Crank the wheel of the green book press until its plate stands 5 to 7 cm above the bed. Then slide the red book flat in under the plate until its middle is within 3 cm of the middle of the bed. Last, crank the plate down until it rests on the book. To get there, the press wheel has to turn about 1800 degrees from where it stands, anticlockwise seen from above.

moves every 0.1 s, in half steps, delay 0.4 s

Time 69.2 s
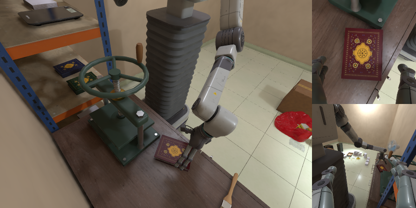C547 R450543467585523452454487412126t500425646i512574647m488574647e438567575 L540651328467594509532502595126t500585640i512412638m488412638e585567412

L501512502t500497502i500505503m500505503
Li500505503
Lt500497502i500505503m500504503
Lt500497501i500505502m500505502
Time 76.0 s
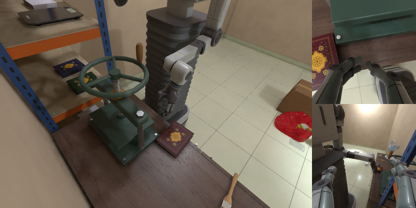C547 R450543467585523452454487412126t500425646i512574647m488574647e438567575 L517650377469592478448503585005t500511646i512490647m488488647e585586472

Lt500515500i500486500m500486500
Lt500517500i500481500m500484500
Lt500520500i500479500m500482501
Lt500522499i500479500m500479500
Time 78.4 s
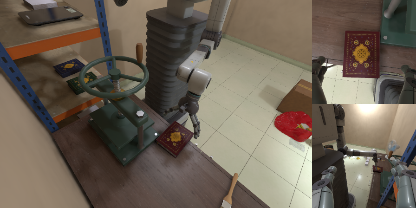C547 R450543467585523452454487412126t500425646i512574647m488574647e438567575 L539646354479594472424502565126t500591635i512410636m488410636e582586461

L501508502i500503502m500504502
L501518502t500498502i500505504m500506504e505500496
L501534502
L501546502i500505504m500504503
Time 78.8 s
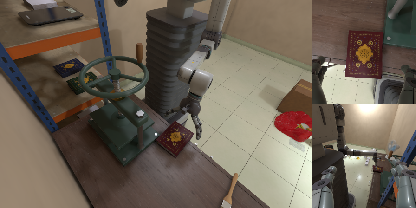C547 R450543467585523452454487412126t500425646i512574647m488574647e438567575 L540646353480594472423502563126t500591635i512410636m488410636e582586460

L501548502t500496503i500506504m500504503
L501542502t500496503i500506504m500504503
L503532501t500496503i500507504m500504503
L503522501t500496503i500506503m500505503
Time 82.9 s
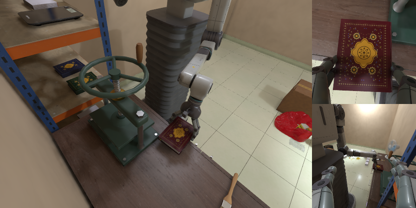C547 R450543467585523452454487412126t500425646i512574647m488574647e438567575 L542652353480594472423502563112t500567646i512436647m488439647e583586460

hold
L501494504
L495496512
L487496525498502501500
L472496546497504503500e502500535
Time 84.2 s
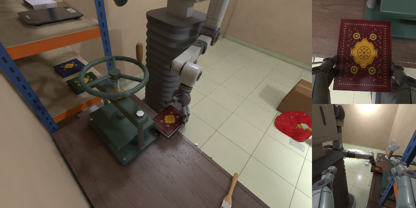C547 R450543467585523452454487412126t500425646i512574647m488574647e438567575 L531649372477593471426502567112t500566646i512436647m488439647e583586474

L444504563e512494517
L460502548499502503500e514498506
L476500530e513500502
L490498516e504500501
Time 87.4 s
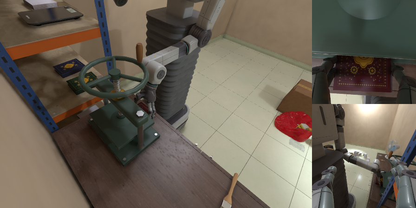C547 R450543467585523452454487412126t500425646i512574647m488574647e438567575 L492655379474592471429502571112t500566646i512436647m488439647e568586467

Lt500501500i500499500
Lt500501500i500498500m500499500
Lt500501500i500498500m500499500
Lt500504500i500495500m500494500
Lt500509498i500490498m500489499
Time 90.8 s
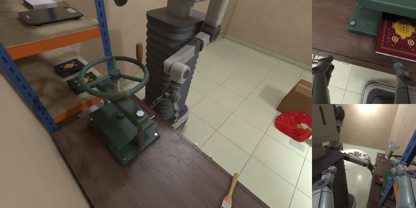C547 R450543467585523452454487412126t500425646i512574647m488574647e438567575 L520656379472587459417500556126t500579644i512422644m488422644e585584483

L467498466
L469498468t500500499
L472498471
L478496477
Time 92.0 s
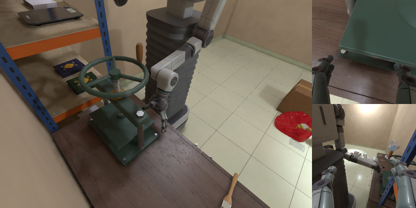C547 R450543467585523452454487412126t500425646i512574647m488574647e438567575 L505656365472587459417500556126t500579643i512422644m488422644e572586467

L544434555506538494500
L533430553510546493500
L527430548510546491500
L521438542508542491500
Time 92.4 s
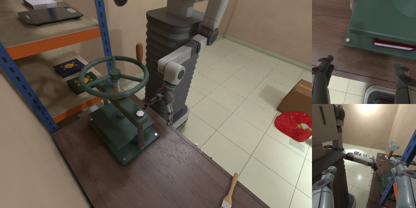C547 R450543467585523452454487412126t500425646i512574647m488574647e438567575 L513650374471588462421501562126t500579644i512422644m488422644e580586474

L515456529506532494500
R503498501 L510470518505520496500
hold
L503494503
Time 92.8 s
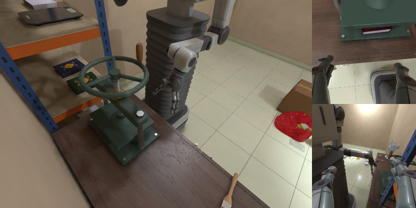C547 R450543467585523452454487412126t500425646i512574647m488574647e438567575 L520636385467591476443501582126t500579644i512422644m488422644e596584475

hold
hold
L500484494501504504500t500493502i500505502m500506502
L498470488502506508500t500487502i500510502m500512502
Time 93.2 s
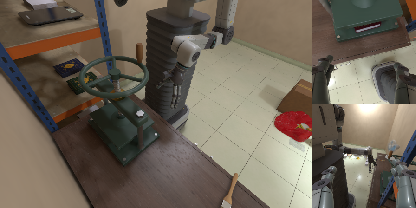C547 R450543467585523452454487412126t500425646i512574647m488574647e438567575 L522631389466592482454500589126t500579644i512422644m488422644e601583473

L497442478505512517500t500488501i500510502m500512502
L495420470508516525500t500493500i500511501m500510501
L489400464506520532500t500494500i500512500m500511500e511498448
L485392465503522537500t500493500i500512500m500512500
L481390472500524540500t500493500i500511500m500511500
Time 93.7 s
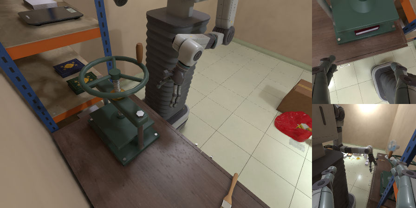C547 R450543467585523452454487412126t500425646i512574647m488574647e438567575 L521628387463591484456497590123t500570646i512429646m488430646e601583471

L476388478497522543500t500494500i500512500m500512500
L471390486491522545500t500494500i500512500m500512500
L466392492485520546500t500493500i500505500m500505500
L463392497482520550500t500492500i500505500m500505500
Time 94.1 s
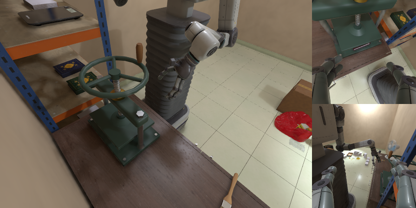C547 R450543467585523452454487412126t500425646i512574647m488574647e438567575 L518607380441581494472486595101t500561646i512443647m488444647e603583462

L463396501482518550500t500491500
L459406502483516545500t500501500e460508493
L454420502485514540500t500490500i500511499m500511499
L459456502491510524500t500498500i500501500m500501500
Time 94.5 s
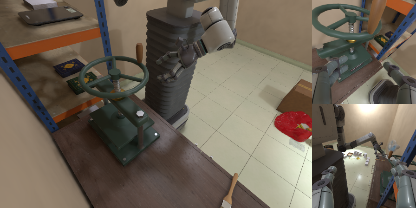C547 R450543467585523452454487412126t500425646i512574647m488574647e438567575 L510584377418558500491488599082t500553646i512454647m488454647e601583457

L467484502495504512500t500496499
L482498503t500499499
Lt500499500
hold
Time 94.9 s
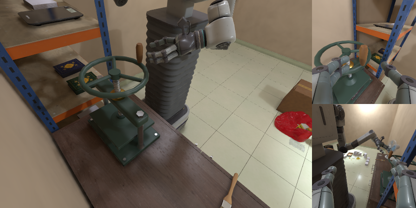C547 R450543467585523452454487412126t500425646i512574647m488574647e438567575 L501566377405531505505499600068t500546646i512461646m488461646e594585456

L503498501m500499500
L500498500t500497500i500503500m500503500
L491502499t500491500i500508500m500508500
L480506498t500488500i500512500m500512500
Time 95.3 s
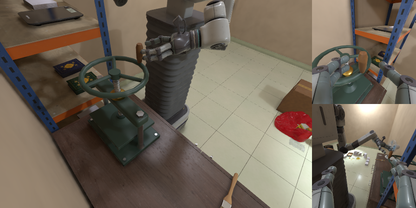C547 R450543467585523452454487412126t500425646i512574647m488574647e438567575 L497566378404529505506500600069t500544645i512458647m488458647e591585455

L464510499t500488500i500512500m500512500
L454512500t500488500i500512500m500512500
L446514502t500488500i500512500m500512500
L444514503500500500500t500487500i500512500m500512500
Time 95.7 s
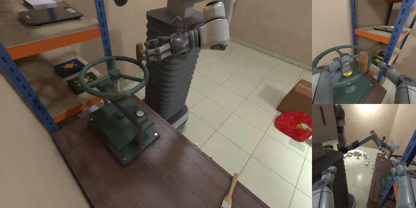C547 R450543467585523452454487412126t500425646i512574647m488574647e438567575 L496566377404529505506500600060t500539646i512462647m488462647e591585455

L456514501t500487500i500512500m500512500
L470510497t500489500i500512500m500512500
L496504487500502500500t500492497i500507498m500507498
L517500474t500498500i500502500m500502500
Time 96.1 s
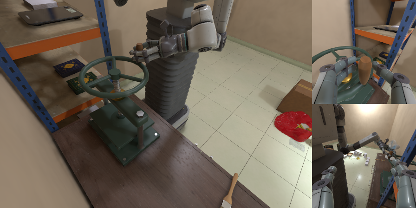C547 R450543467585523452454487412126t500425646i512574647m488574647e438567575 L486569377404529506506500600031t500524646i512476647m488476647e586585453

L529498460500502500500t500497499i500503499m500503499
L530498447500502500500t500488495i500510497m500510497
L525498433500504500500t500478489i500517493m500517493e492486446
L518498423
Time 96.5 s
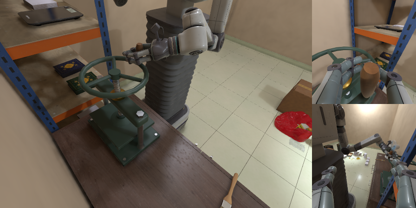C547 R449543467585523452454487412126t500425646i512574647m488574647e438567575 L481572375405529507507500600006t500512645i512488646m488488646e583585451

L504498413500504500500t500508505i500495503m500495503
L489498403500504500500t500510505
L465498402498504501500t500510505
L444498408m500497501
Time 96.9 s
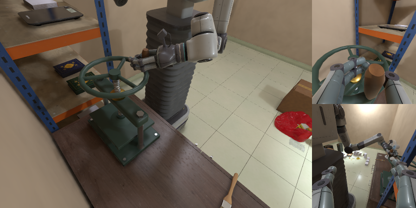C547 R450543467585523452454487412126t500425646i512574647m488574647e438567575 L486572364405529509509500600000t500502641i512496644m488496644e583583443

L418498417t500501500
L397498431
L379498460
L371498490499496498500
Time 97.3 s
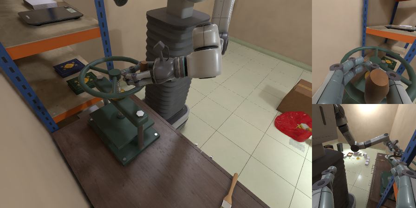C547 R450543467585523452454487412126t500425646i512574647m488574647e438567575 L482572344405528512512500599003t500511646i512491647m488491647e577577426

L375498522499494498500
L382498551500494500500
L393500581500492500500
L416498599500492500500
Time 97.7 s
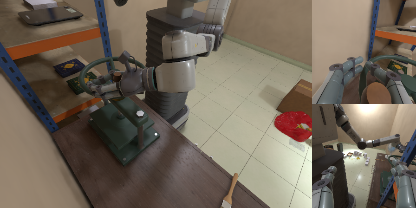C547 R450543466585523452454487412126t500425646i512574647m488574647e438567575 L460572332405528512512500599004t500511645i512490647m488490647e561565411

L443500620500492500500
L472500632498490501500
L507496630498492501500e522564606
L533496622501494502500
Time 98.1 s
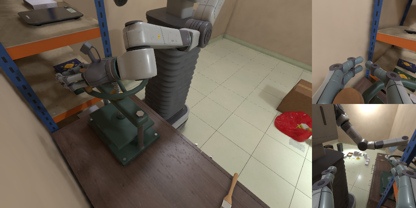C547 R450543467585523452454487412126t500425646i512574647m488574647e438567575 L437573342405529508508500600004t500511645i512490647m488490647e549563415

L563500610501496502500
L586500595500496500500
L608500571
L623500546
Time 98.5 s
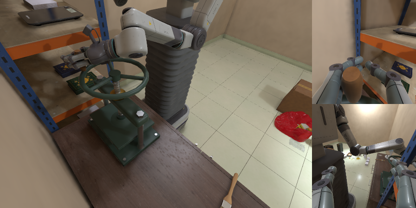C547 R450543467585523452454487412126t500425646i512574647m488574647e438567575 L432573365404529504504500600004t500511645i512490647m488490647e550575434

L632500514501504502500
L630500487
L624502453500506500500e569498481
L610500428500508500500e552492457
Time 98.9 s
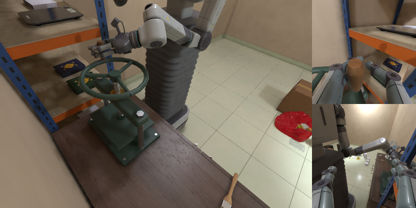C547 R449543467585523452454487412126t500425646i512574647m488574647e438567575 L451573385404529500500500600004t500511645i512490647m488490647e564584453

L589500397500508500500e529486426
L565500377500506500500t500490498
L533500370500506500500t500496499
L505498373500506500500t500499500
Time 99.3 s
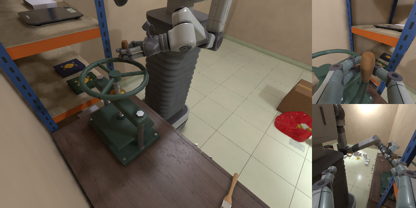C547 R450543467585523452454487412126t500425646i512574647m488574647e438567575 L476574382404529503503500600011t500518647i512490647m488490647e582586457

L472496377500506500500t500501500
L445496391
L417496408
L396498429500500500500
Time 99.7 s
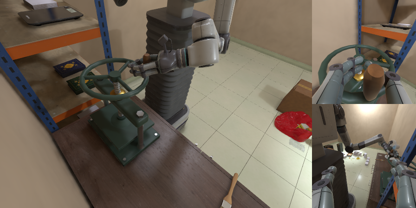C547 R450543466585523452454487412126t500425646i512574647m488574647e438567575 L487574357405529507508500600003t500510645i512490647m488490647e585582440

L381498455
L375500482499496498500
L371498517499494498500
L380498546497492499500
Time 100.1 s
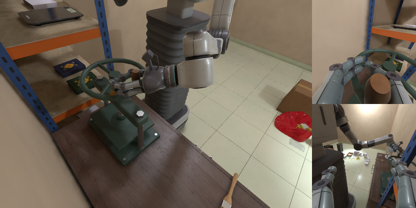C547 R450543467585523452454487412126t500425646i512574647m488574647e438567575 L474574336405529510511499599004t500511645i512490647m488490647e573572418

L390498578498492501500
L409498597498492501500
L436500616500492500500
L465500630500490500500
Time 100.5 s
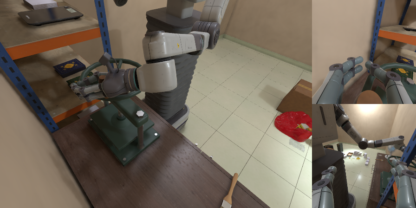C547 R450543466585523452454487412126t500425646i512574647m488574647e438567575 L449575333405529509509499600004t500511645i512490647m488490647e556562410

L500498630500490500500e522564604
L527498628e536560608
L557498610501496502500
L580500597501496502500
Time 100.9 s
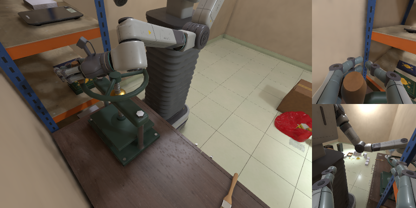C547 R449543467585523452454487412126t500425646i512574647m488574647e438567575 L432575353405529504505500600004t500511645i512490647m488490647e549568422

L604500572
L620500551
L632500520500504500500
L627500492
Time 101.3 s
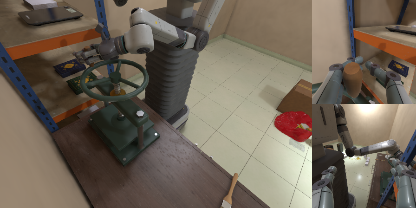C547 R449543467585523452454487412126t500425646i512574647m488574647e438567575 L439575378404529500500500600004t500511645i512490647m488490647e557581443

L624500460500506500500e577496486
L611500434500506500500e558490463
L591500401500506500500e536486434
L568500381501506502500t500491498e515482412
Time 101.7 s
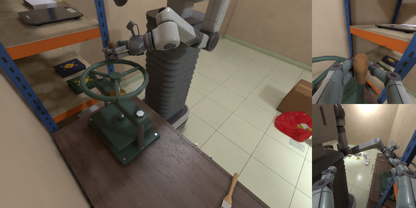C547 R450543467585523452454487412126t500425646i512574647m488574647e438567575 L463575386404529500499500600004t500511645i512490647m488489647e576586456

L536498386501508502500e493480410
L517498400t500499500
L501496430500504500500
L498496459t500501500
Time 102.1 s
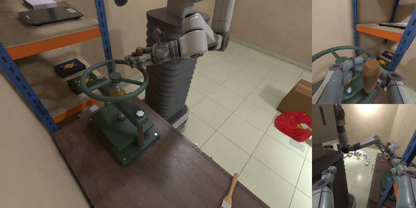C547 R450543467585523452454487412126t500425646i512574647m488574647e438567575 L483576372404529503503500600006t500513646i512490647m488490647e589584451

L497496482
hold
hold
hold
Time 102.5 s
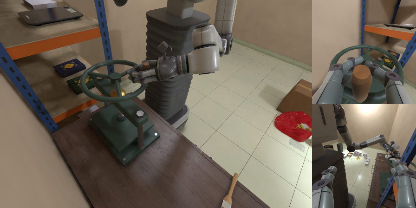C547 R450543466585523452454487412126t500425646i512574647m488574647e438567575 L486576355404529507507499600003t500511646i512490647m488490647e587580434

L496498487
L487496466498502501500
L472496444
L455498430
L428500424
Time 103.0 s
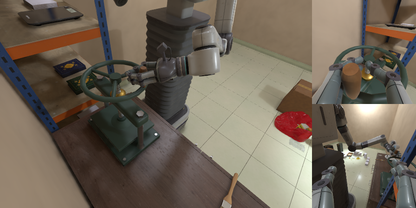C547 R450543467585523452454487412126t500425646i512574647m488574647e438567575 L486576352404529507507499600004t500511646i512490647m488490647e585579432

L405498429
L385498454
L375496482499498498500
L373498516499496498500
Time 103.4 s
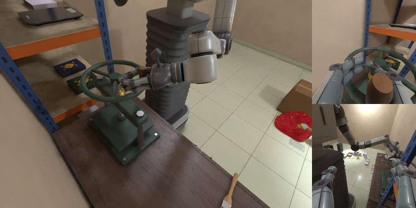C547 R450543467585523452454487412126t500425646i512574647m488574647e438567575 L480576342404528508508500600005t500512646i512490647m488490647e579575422

L380496546500494500500
L394500577500492500500
L413498596498492501500
L439500615500492500500
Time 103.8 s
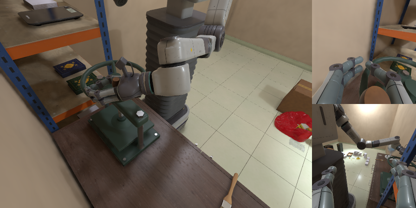C547 R450543466585523452454487412126t500425646i512574647m488574647e438567575 L458577331405529508509500600004t500512646i512490647m488490647e561565411

L467500630500490500500
L500498630500490500500
L526498626
L558498612500496500500e557550602
